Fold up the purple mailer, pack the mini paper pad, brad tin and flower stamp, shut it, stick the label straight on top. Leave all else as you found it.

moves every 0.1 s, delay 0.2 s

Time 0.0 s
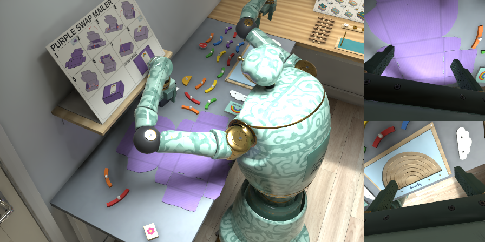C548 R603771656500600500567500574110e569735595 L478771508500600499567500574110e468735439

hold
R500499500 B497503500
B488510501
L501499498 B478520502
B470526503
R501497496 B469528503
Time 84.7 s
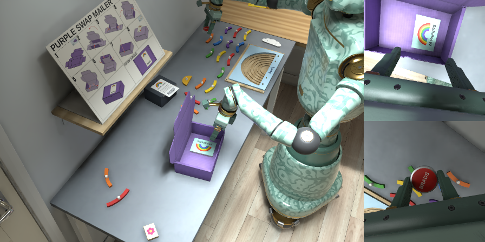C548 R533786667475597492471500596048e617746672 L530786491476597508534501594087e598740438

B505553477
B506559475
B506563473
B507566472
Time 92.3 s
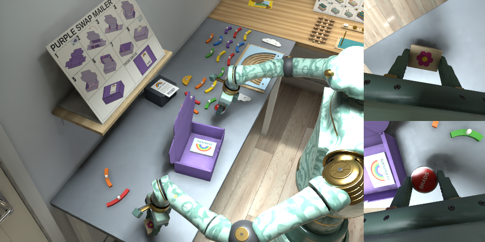C548 R537793525476597509532499595048e612757556 L469804399475597491465499594054e539745360

R485501448e471506466
R485501448e473504465
R486501448
R486501448
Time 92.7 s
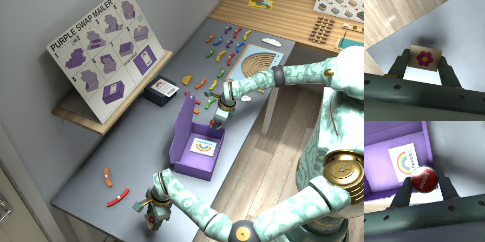C548 R531794504476597509532499595048e599760544 L470799400476597491465500594054e538741358

R486501449 L500499500
R487500450499500501500
R489500459
R492500469
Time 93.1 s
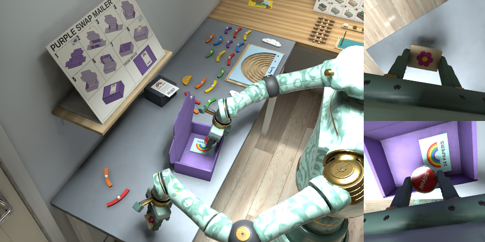C548 R524795482476597509532499595048e588759528 L470798400476597491465500594054e538741358

R496500483
hold
hold
hold
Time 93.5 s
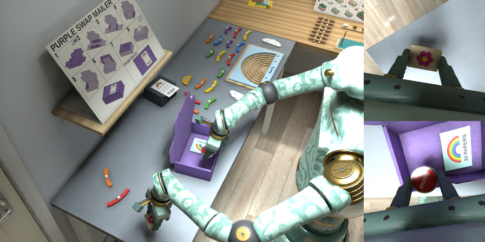C548 R521795471476597508532500595048e583758517 L470798400476597491465500594054e538741358

R497518503
R495536505
R496545504
R499544502
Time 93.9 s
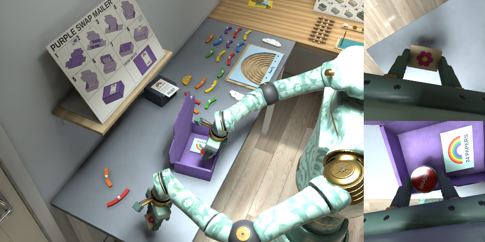C548 R520800472476597508532500595048e584759517 L470798400476597491465500594054e538741358

R500535500
R501526500
R501515500
R501507500500500500514
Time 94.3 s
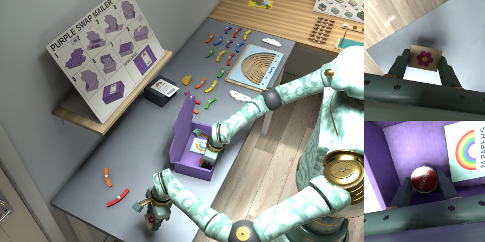C548 R519816472476597508532500595048e587765515 L470798400476597491465500594054e538741358

hold
hold
hold
hold
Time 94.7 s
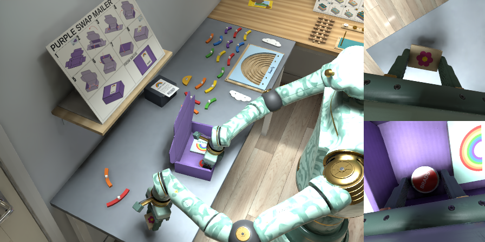C548 R519819472476597508532500595062e588766514 L470798400476597491465500594054e538741358

hold
R500478501 L516497516500507500500
R501456501 L531495533500515500500
R504444499 L537494541500518500500
R510447501 L537495543500518500500
R519466517 L533496544500518500500
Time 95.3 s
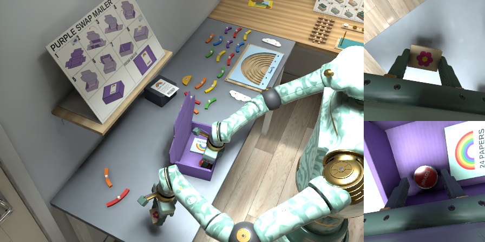C548 R519811473476597508532500595062e587764515 L476797406475597494475500597054e539742356

R527484535 L530496547500518500500
R533494546 L527496549500518499500
R534496547 L524497550500518499500
R534496547 L521497551500519500500
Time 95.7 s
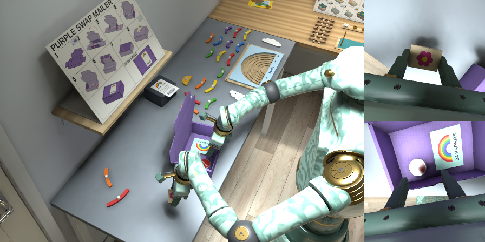C548 R527796479475597508532500595062e588762524 L490796424474596500501500600054e538744360

R534496547 L519497552500517500500
R534496547 L517497553500512500500
R532496544e537496536 L515497554500506500500
R521498528e525498521 L513498553
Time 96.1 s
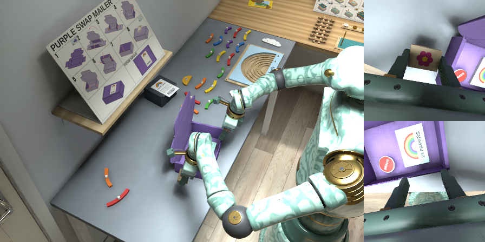C548 R541794498475597508532500595062e601762544 L499795445475597507527500596054e536745373

L511499551501501500500
R502499501 L509500543
L507500531
L505499518
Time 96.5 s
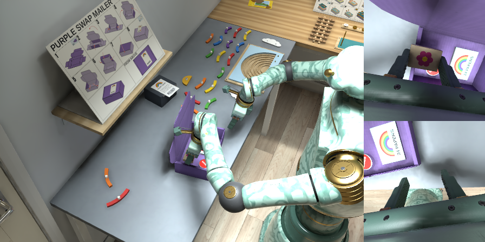C548 R550793510475597508532500595062e612761553 L505794468476597508532500595054e535745393

hold
hold
hold
hold
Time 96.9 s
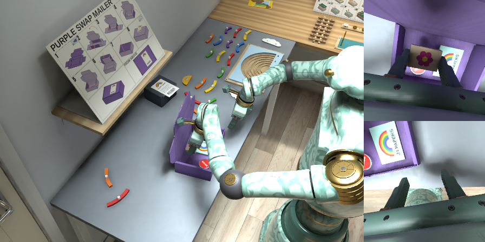C548 R550793510476597508532500595062e612761553 L507794477476597508532500595054e536745402

L497518500
L494536500
L495545500
L498544499500500501500
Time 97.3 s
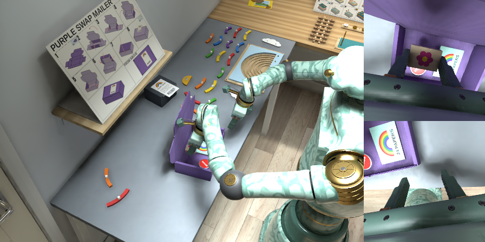C548 R550793510476597508532500595062e612761553 L506797477476597508532500595054e537746402

L501536499
L501527499
L500515500
R500500500 L500506500500500500513
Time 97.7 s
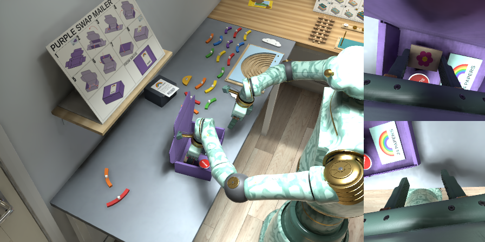C548 R550793510476597508532500595062e612761553 L505813477476597508532500595054e541754404

hold
L501502500
hold
hold
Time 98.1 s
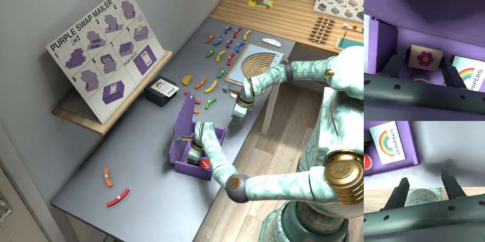C548 R550793510476597508532500595062e612761553 L505818477476597508532500595067e542755405

hold
R493489498502492500500 L501479500
R486477496504485499500 L502457500
R483472494505481498500 L503444499e485476491
R484472493504480498500 L507447497500501500500
R484472494504481498500 L508465494500507501500
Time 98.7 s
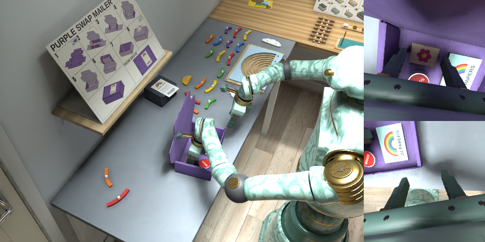C548 R547788509475597508522497598062e608758553 L505810477476597508532500595067e540752403

R483472495504481498500 L507485491499514503500
R483474495505481498500e480484491 L506496489498518503500
R483473494505481498500e481480492 L506498490499518503500
R483473494504481498500e482475495 L506498490499518503500
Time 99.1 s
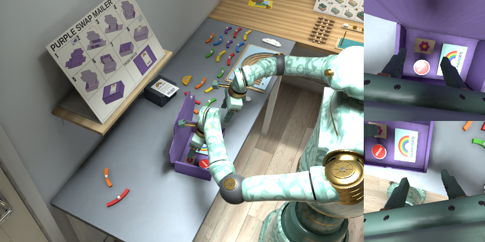C548 R540777507477597507493491599062e598750551 L508795474474596511542501591067e536747398

R484473495504481498460e483475495 L506498490499518503500
R484474495504481498460e484475494 L507498490499518503500
R483473495504481499460e484475492 L507498490499518503500
R482474494504481499478e485477490 L507498490499518504500
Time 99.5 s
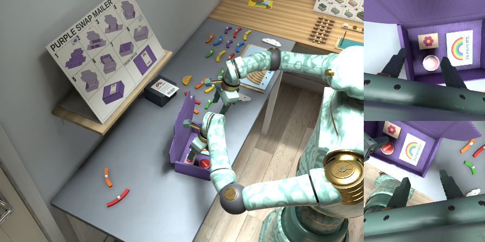C548 R533767505478597507469486594057e590740548 L510795471473595516562504579067e536748390

R482475494505481498500e485476488 L506498490499518504460
R480475494505481498500e485478485 L506498490499518503460
R478478494504481499500e486481484 L506499490499518503460
R475482495504481499500e486485481 L507499490499519503463
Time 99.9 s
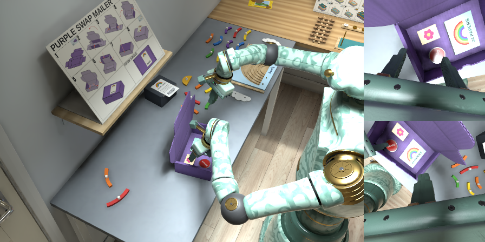C548 R524755502479598507440482578000e584730544 L513794466473594522582510556067e536748382

R472486496504481499500e485490476 L507499490499518503500
R470490496504480499500 L506499490499518503500
R470495495504481499500 L506499490499518503500
R471498496505482499500 L506500490499519503500
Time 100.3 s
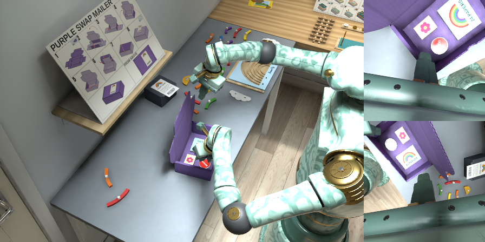C548 R514747501480598506421480557000e577723536 L516794462476593528594514532000e537749375

R475499496504485499500 L506500489499518504500
R486500498502491500500 L506500489499518504500
R496500499501497501500 L506500490499518503500
R500500501 L505500490498519503500
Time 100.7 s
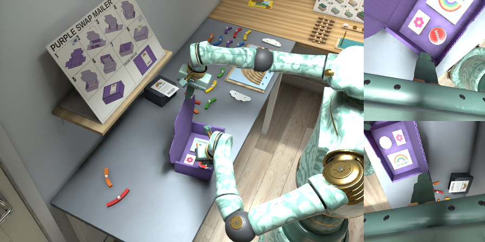C548 R502746499481598506408480534000e572721523 L518794457480592533598520506000e538749368

L505500490499517503500
L503501493499511502500
hold
hold
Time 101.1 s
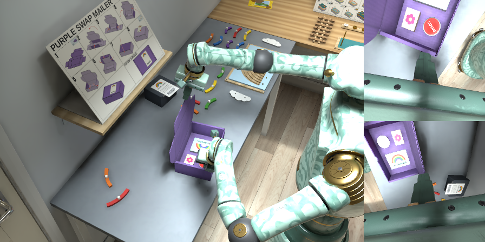C548 R500746499480598507407479531000e571722521 L520794454484592536596524483000e540748362

L501499501
R501501500 L501501501
R500507502 L500511506
R499514505 L498521511
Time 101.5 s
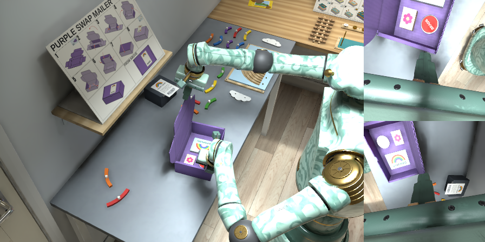C548 R500746499480598507407479531000e571722521 L520794452485592536594525476000e540748361

R499515505 L498522509
R501512501 L500516504
R507506497 L501508499
R513505495
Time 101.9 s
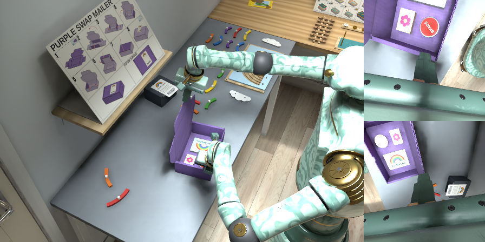C548 R500750500480598507407479531000e572725522 L520800455485592536594524476000e541752364

R515506495500500500500
R515508495501500501500 L501506499
R513510495501500501500e505513508
R511513496500500501500
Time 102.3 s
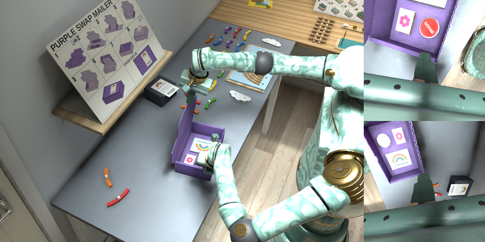C548 R504751499479598507408478531000e574727526 L520801456484592537594525477000e541752364

R512517496500500500500
R513522495500500500500
R513530495500500501500
R511534496501500501500
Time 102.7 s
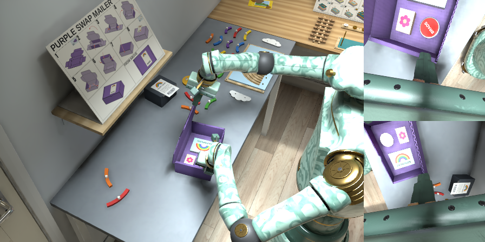C548 R510753497475597508409474531000e576731530 L520801456484591537594526477000e541752364

R508534497501500502500
R502535499501500503500
R494534502e509529492
R486530504
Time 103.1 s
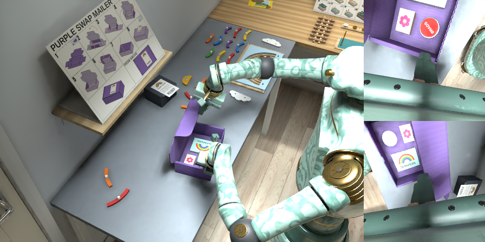C548 R515765495473596510409471531000e580740533 L520801456484591537594525477000e541752364

R481524506
R480519507
R486511505
R497503502 L500503497
